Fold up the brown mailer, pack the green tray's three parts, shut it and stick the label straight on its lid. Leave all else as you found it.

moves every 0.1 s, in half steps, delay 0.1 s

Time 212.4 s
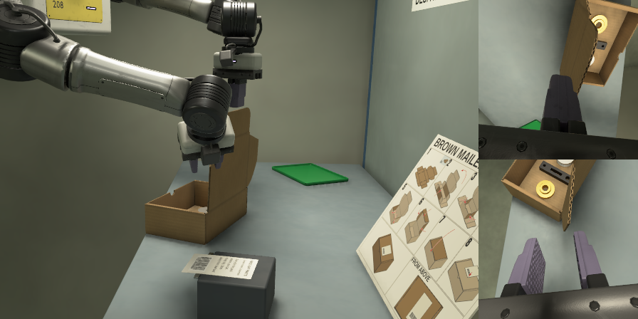C513 R483555491493570571597488521035e408500462 L498531525500600500408500540000e491481607

R510506502503528524500
R506504502501518516500
hold
hold
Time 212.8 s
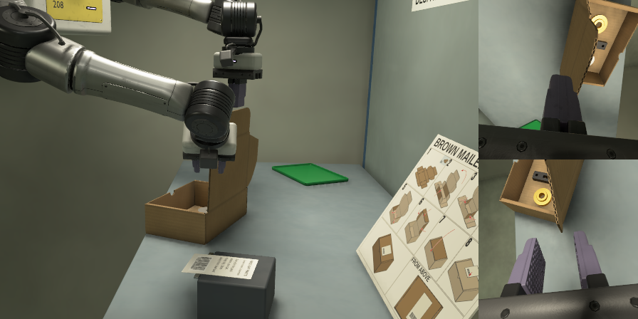C513 R485556491495568573600504503035e410500463 L498531525500600500408500540000e491481607

hold
R502500501e504490498
Re509476491
Re514466488
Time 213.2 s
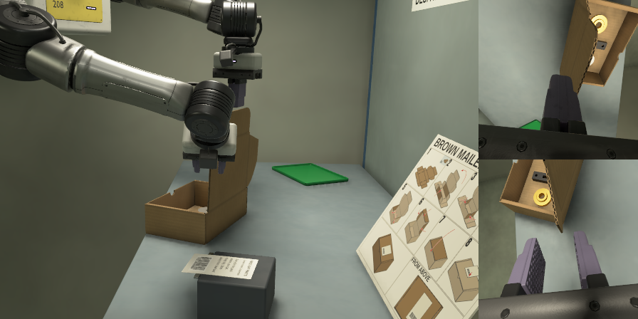C513 R485556491496568573600504503035e410499463 L498531525500600500408500540000e491481607

Re514466488
Re514464490
Re513466492
Re516466494
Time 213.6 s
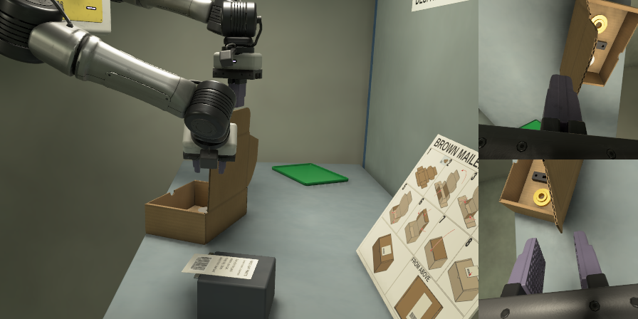C513 R485556491495568573600504503035e413492461 L498531525500600500408500540000e491481607

Re518466495
Re518464498
Re517466500
Re520466502
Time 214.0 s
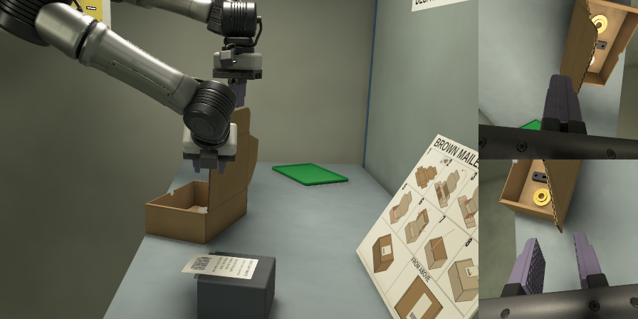C513 R485556491496568573600504503035e416485460 L498531525500600500408500540000e491481607

hold
Re510486502
hold
hold
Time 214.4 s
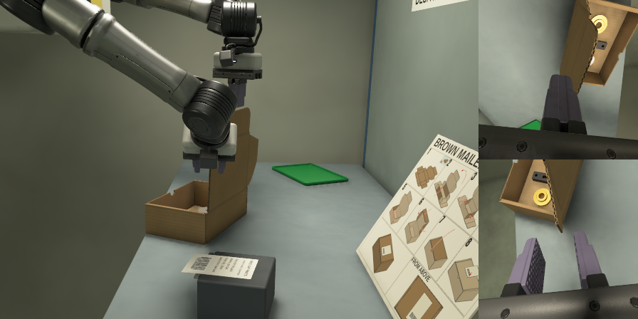C513 R485556491496568573600504503035e419481460 L498531525500600500408500540000e491481607

hold
R498500499
R497508508500502500497 L497506500
R493522524500506497500 L494516501
R491534538 L491526503
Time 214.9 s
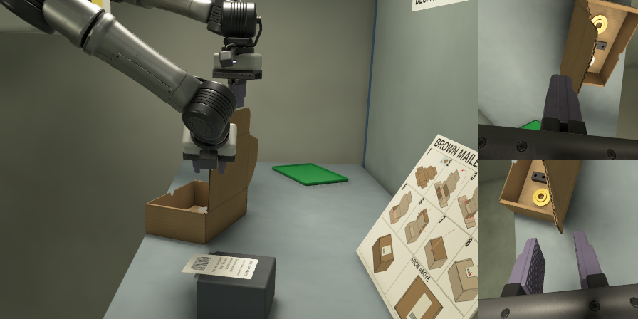C513 R485557492496568573600503502035e419480460 L498532525500600500408500540000e491481607

R493540541498504499500 L491528503
R499538540 L492528504
R499538540 L493526503
R497530532 L493522503
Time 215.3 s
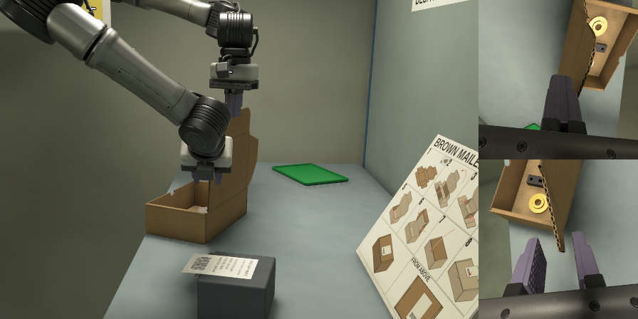C513 R484565501499569573600503499032e419484462 L496538526500600500408500540000e490484607

R500516517
L500504500
hold
R498498499500500500468
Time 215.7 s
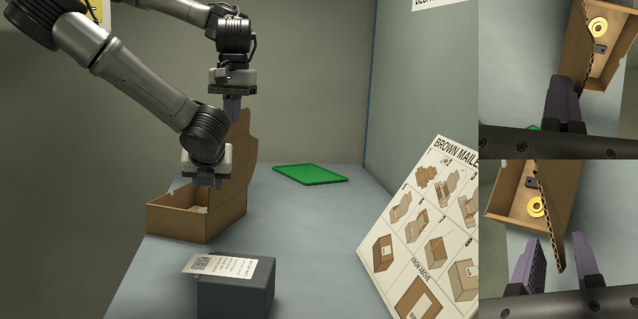C513 R484568504499569573600503499032e420487464 L495540526500600500408500540000e489486607

hold
R500500500
hold
hold
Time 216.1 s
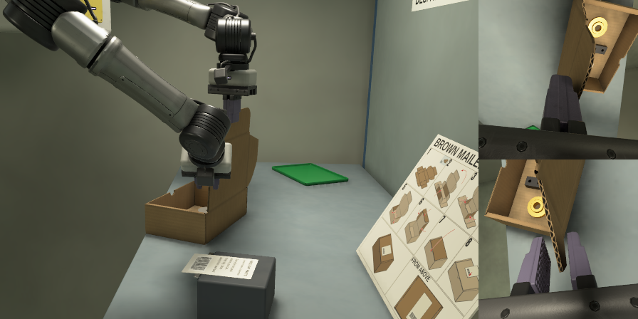C513 R484568504499569573600503499018e420487464 L495540526500600500408500540000e489486607

hold
hold
hold
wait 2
L493498503
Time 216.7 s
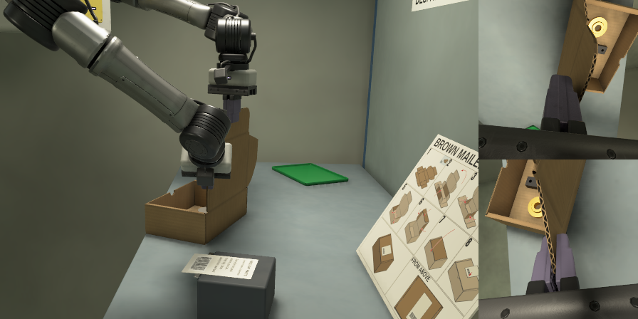C513 R484568504498569573600503499002e420487464 L495540526500600500408500540000e489486607

L483498507
L465500515
L451504522
L444518524
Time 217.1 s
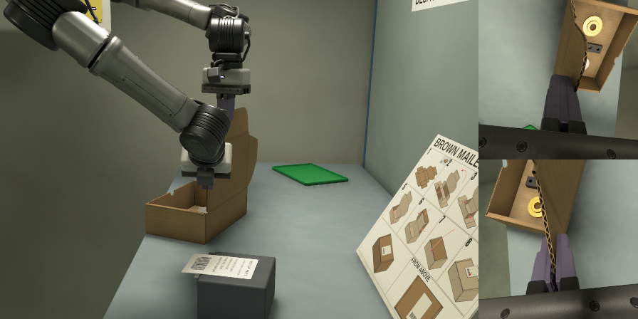C513 R484568504498569572600502500002e420487464 L491540528500600500408500540000e490487609

L445532523
L456552521
L469564517
L488570511
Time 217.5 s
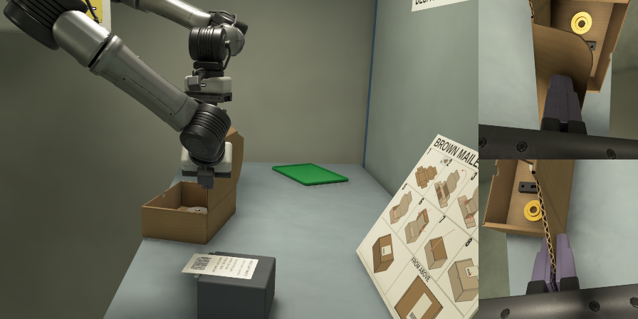C513 R484568504499569572600502500002e420486464 L481546532500600499408500540000e489491613

L505570503
L523566494
L530556492
L504518501
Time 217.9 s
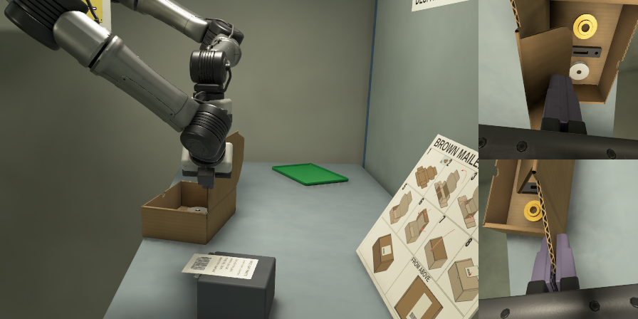C513 R484568504498569572600503499002e420486464 L483558531500600500408500540000e486497612

L479474510
L479440510
L495428511500500500532e522464513
L517428531e529458535
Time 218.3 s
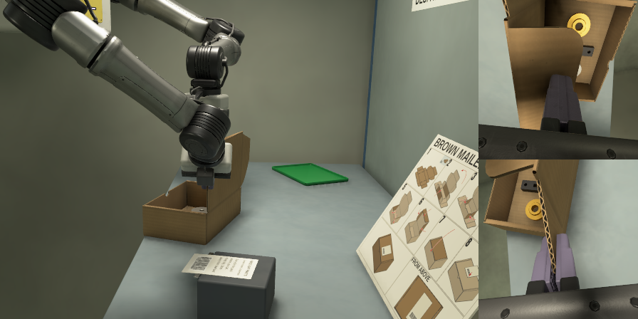C513 R484568504499569572600503499002e420487464 L480552533500600500408500540000e487497613

L535438558497500500500
L548462578485500507500
L554484579474500513500
L556500581466500518500
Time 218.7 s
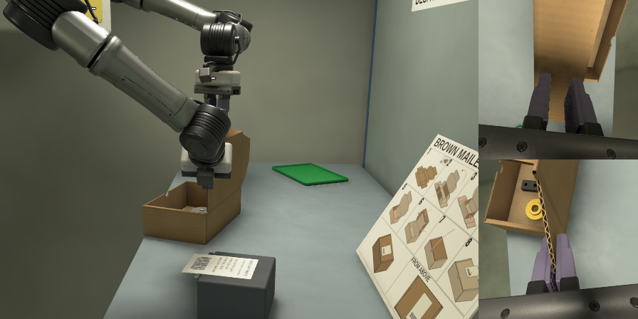C513 R484568504499569572600503499002e420487464 L488542545497600493408500540024e493490626

L557504576464500516500
L557504579464500516500
L558504577466502518500
L559504580466502518500
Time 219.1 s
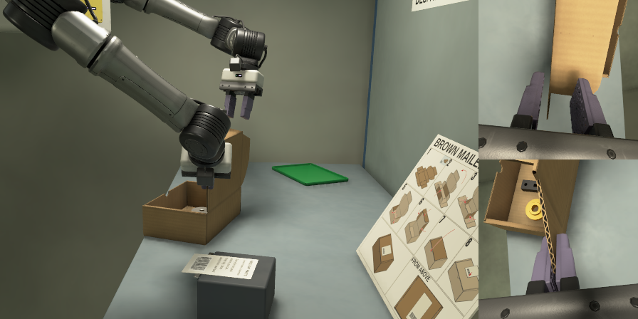C513 R484568504499569572600503499002e420487464 L499542561485594469409499540032e491493652

L558506577464500516500
L554516577464500516500
L548532570464500516500
L536558557468500514500
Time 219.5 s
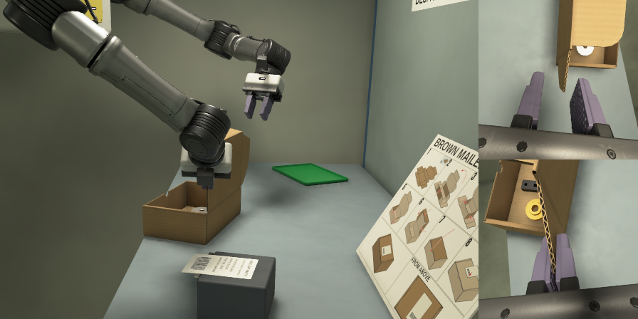C513 R484568504499569572600503499002e420487464 L511544577473580447409498542032e485495671

L523576543475500512500e473538508
L510556521485500507500
L504522508
hold
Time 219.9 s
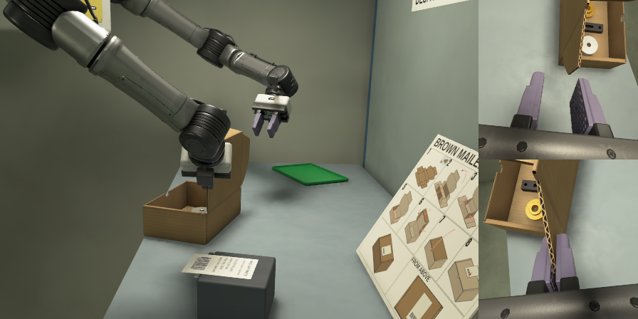C513 R484568504499569572600503499002e420486464 L515556584468569435409497542032e479502674

hold
L475510497502494501500
L455522491502486501500
L453536480
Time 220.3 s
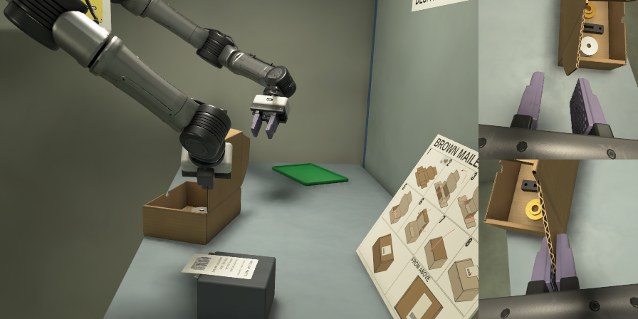C513 R484568504499569572600503499002e420487464 L513557584470569435408497539032e479502675

L468540465
L479544456
L483542459
L488528475
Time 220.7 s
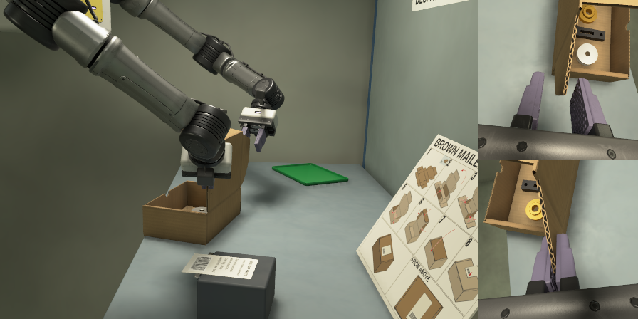C513 R484568504499569572600503499002e420487464 L506566576472569434407497536032e476507673

L495510489500498500500
hold
L502500501500500500468
hold
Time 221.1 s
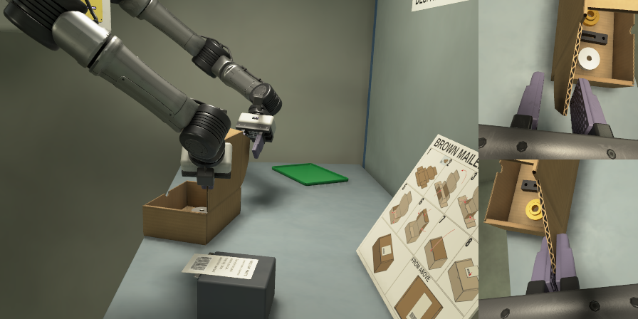C513 R484568504499569572600503499002e420487464 L505568574472569434407497535032e476510670

hold
hold
hold
hold
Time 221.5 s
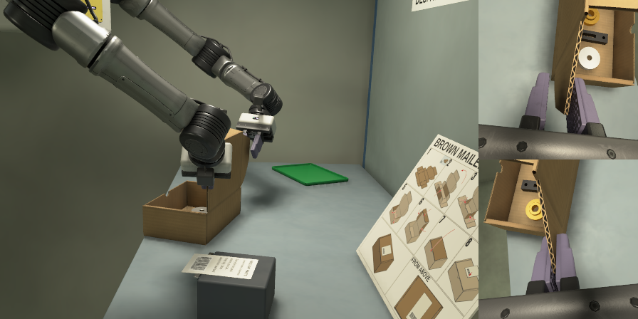C513 R484568504499569572600503499002e420487464 L505568574472569434407497536018e476510670

hold
hold
hold
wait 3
R494500501500514500500 L496500502500486500500
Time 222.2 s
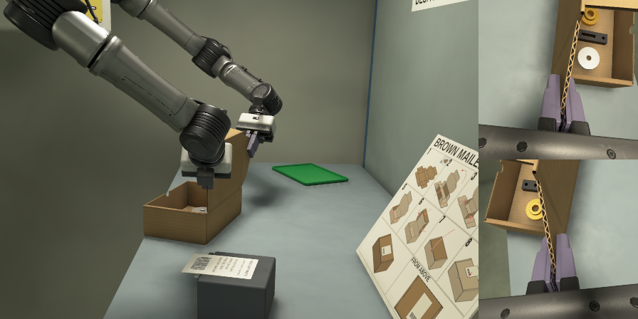C513 R484568504499569572600503499002e420487464 L505568574472569434407497536002e476510670

R487500501500530500500 L491500503500472500500
R483500500500538500500 L485500504502466501500
R484500501502538501500 L485500504502466501500e493490531
R486500502502538501500 L486500502502466501500
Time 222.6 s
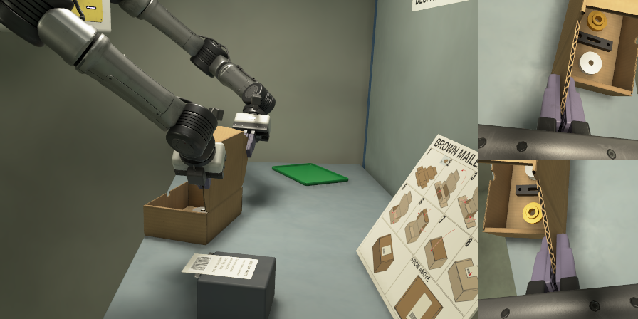C513 R482568504511570571598503482002e415485459 L504568575483570431402497521002e474509674

R485500504502540501500 L486500502500466500500
R484500506502540501500 L486500500500466500500
R485500507502540501500 L486500500502466501500
R488500506502538501500 L487500498502466501500
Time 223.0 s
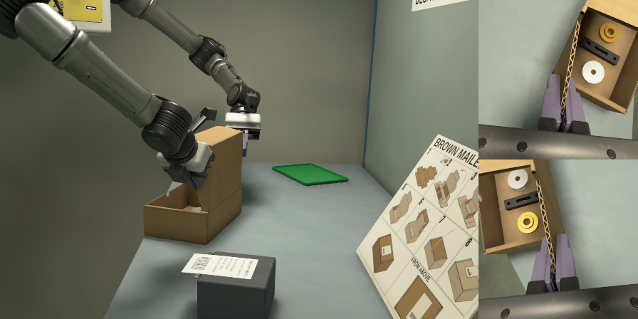C513 R479568505530570565590503456002e408482453 L501568575501570429400498497002e472508680

R487500508502538501500 L488500496502466501500
R489500509500538500500 L488502496500466503500
R489500509499538502500 L488502496499464502500
R490500510502538501500 L487502494502464501500
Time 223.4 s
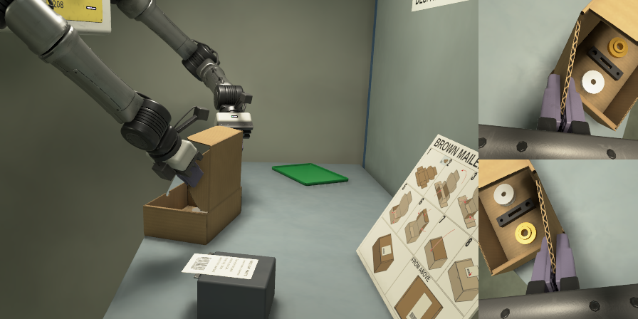C513 R477568506547570554574502433002e406478451 L499568575518571432404498473002e465514681

R490500510502538501500 L489500492502466501500
R492500511500538500500 L490502493500466500500
R494500513500538500500 L490502493500466500500
R495500514500538500500e505512506 L490500493502466501500
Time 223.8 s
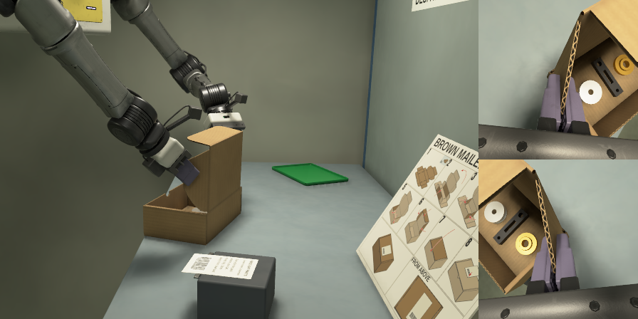C513 R475568509559571538553502415002e410474452 L496568574535571439414498449002e455524679

R495500514502536501500e498520503 L491500491502466501500
R495500514500536500500e492532504 L491500491502466501500
R497500515500538500500e489540505 L491500491500466500500
R497500515500538500500e485548507 L489502492498468496500
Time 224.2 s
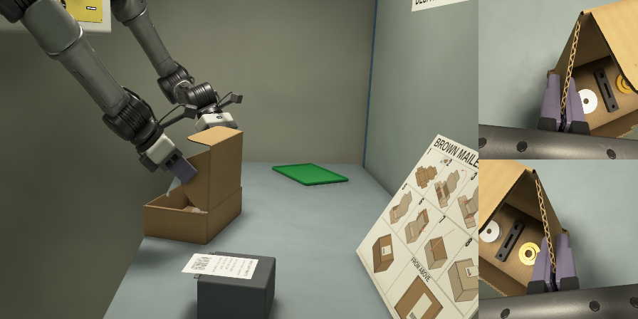C513 R474568511567571520528502404002e411477453 L494568572549571450429499430002e445533673

R495502514500536497500e492546511 L486504492497470491500
R492504514499534492500e499546519 L483506493493472485500
R489506516498534486500 L482508495491472481500
R487506518497534483500 L481510496489474480500e435526474
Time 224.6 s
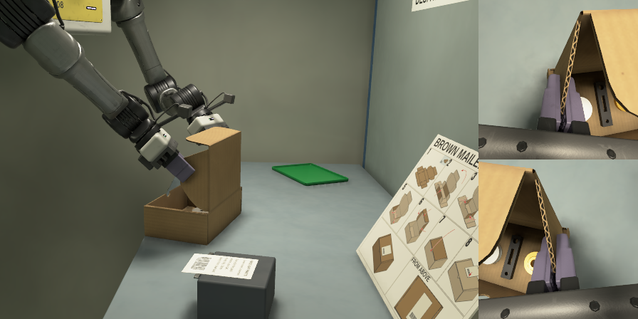C513 R473568514573569501501500400002e409487456 L492568571562568461447501416002e435540665

R487508518497534483500 L481510496489474480500e437522471
R489508516498532482500 L482512495489472480500e435520467
R490510515501530481500 L483512493489472480500
R488512514499528480500 L482516497487480476500
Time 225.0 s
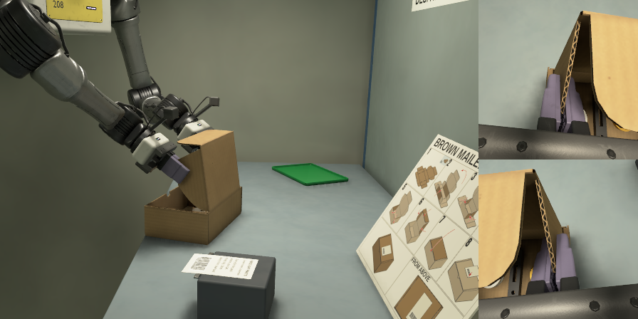C513 R471570518579558480477498403002e409499462 L488570570577556471464500407002e421545659

R488512514499524477500 L483518503487490474500
R485516511495514472500e493544534 L481522506489496470500
R480520508493506468500e493540531 L481524506490498469500
R479524505490502466500 L482526505488500468500
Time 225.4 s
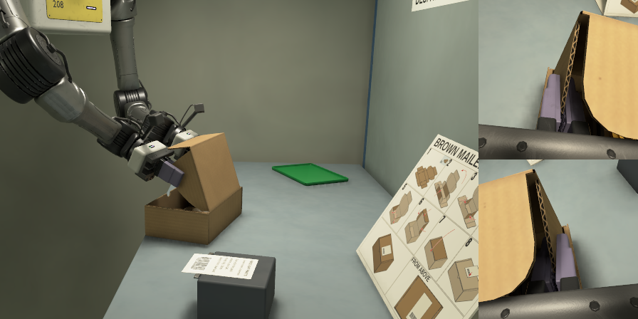C513 R468573520584542466462502408002e408510470 L485573570589539475473497404002e411547656

R481524506488500465500 L484528506490500469500
R484526506486500464500 L485528507489500470500
R487524505488500465500 L487526505489500473500
R491516503493500475500 L491518503494500484500
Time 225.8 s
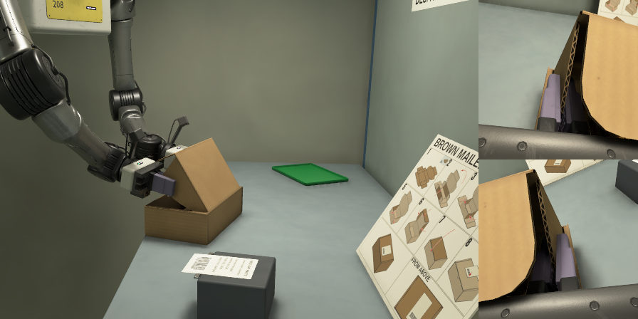C513 R464578522591517463462504407002e405519477 L482577571595514472473496404002e408547656

hold
hold
hold
L500502500500500503516
